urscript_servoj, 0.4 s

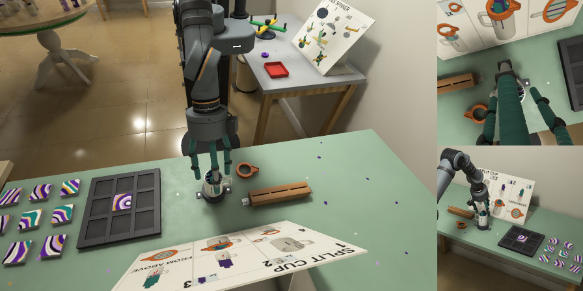R joints 31 -29 44 95 -2 21 -40, 711 -90 921, 38 1 -92, 46 -87 19, 83. Torso joints 786. Camera 1018 -137 1427, -63 12 -76, 19 98 0
servoj([0.5329, -0.5015, 0.7614, 1.6666, -0.0346, 0.3708, -0.6995])
rq_move(91)
set_torso([0.786])

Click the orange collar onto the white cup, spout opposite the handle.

servoj([0.5301, -0.4996, 0.7391, 1.6709, -0.0438, 0.3913, -0.7002])
rq_move(81)
